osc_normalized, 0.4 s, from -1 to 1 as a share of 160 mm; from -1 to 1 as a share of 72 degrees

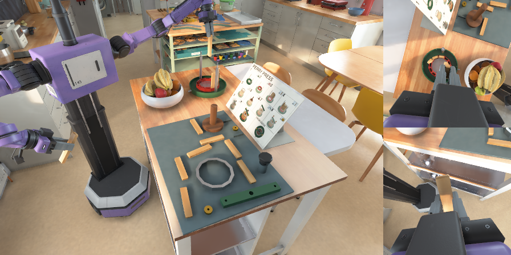R 436 -288 1083, 0 71 -71, 100 -1 0, 26. L 430 636 1287, 34 -15 -93, -38 -92 1, 11. Base. Camera 1213 -430 1674, -51 58 -64, 76 65 -1

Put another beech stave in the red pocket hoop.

[0.000, 0.000, 0.000, 0.000, 0.000, 0.000, 0.98, -0.014, 0.407, -0.442, 0.000, 0.000, 0.000, 1.00, 0.000, 0.000, 0.000]
